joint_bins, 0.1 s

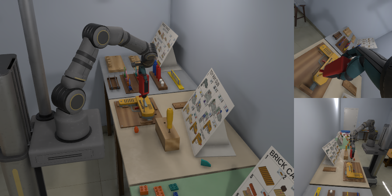R joints -37 30 -5 92 -132 -47 92, 415 351 235, 0 1 -100, -1 100 1, 34, tips 1 14 103, 21 57 105, 6 63 105. Torso joints 583. Base. Camera 146 -1109 901, 17 87 -46, 98 -20 -1

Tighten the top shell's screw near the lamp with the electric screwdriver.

128 128 128 128 128 128 128 60 128 128 128 128 128 128 128 128 128 128 128 128 128
